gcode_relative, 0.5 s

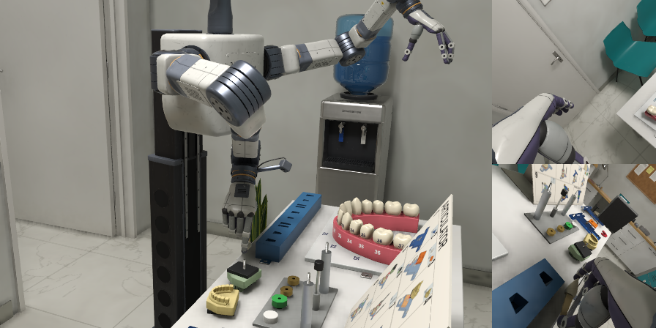R 310 -235 38, 2 -3 -100, 48 -88 4, 44, tips 15 6 124, 15 88 125, 6 44 67, -10 42 60, -22 41 54. L 525 361 455, 0 0 -100, -100 0 0, 96, tips 15 12 123, 21 -106 124, 4 -106 125, -13 -107 122, -28 -104 102. Base. Camera 915 -1135 534, -54 80 -27, 83 56 2

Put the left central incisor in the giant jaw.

T1 G91 G1 X42.3 Y37.8 Z32.8 A0.4 B-2.4 C0.8 S29.3
T1 M100 (thumb) 0.0 -1.0 0.0
T1 M100 (index) 0.3 1.3 -0.3
T1 M100 (middle) 0.0 0.7 1.2
T1 M100 (ring) 0.0 -1.1 1.3
T1 M100 (little) 0.0 0.0 1.0
